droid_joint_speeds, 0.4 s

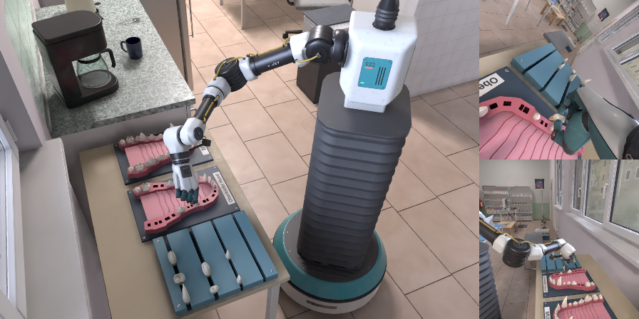R joints -4 64 83 93 -50 -62, 417 -537 47, 16 -10 -98, 76 65 5, 2, tips 17 34 106, 19 57 108, 6 44 65, -10 42 58, -21 41 53. Torso joints 400. Base. Camera 1284 -139 1145, -70 -18 -69, -24 97 0

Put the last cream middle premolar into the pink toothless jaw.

[0.06, -0.09, -0.11, -0.02, -0.07, -0.16, 1.00, 0.000, 0.000, 0.000, 0.000, 0.000, 0.000, 0.000, 0.000, 0.000, 0.000, 0.000, 0.000, 0.000, 0.000, 0.000, 0.000, 0.000, 0.000, 0.000]
